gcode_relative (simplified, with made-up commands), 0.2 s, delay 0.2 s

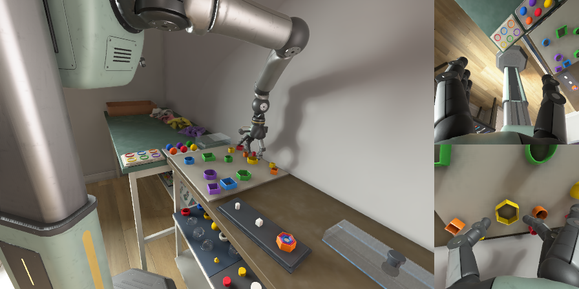R 518 -444 58, 1 2 -100, 77 64 2, 57, tips 0 -38 145, 23 102 129, 0 37 147, -23 98 133. L 394 115 441, 0 0 -100, 0 -100 0, 126, tips 0 76 145, 23 -74 147, 0 -74 147, -23 -74 147. Camera -372 -467 435, 91 21 -36, 24 -97 4

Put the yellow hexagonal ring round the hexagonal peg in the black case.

T1 G91 G1 X0.9 Y1.4 Z-4.4 A-0.1 B-0.4 C0.0 S58.1
T1 M100 (ring) 0.0 -1.2 1.3
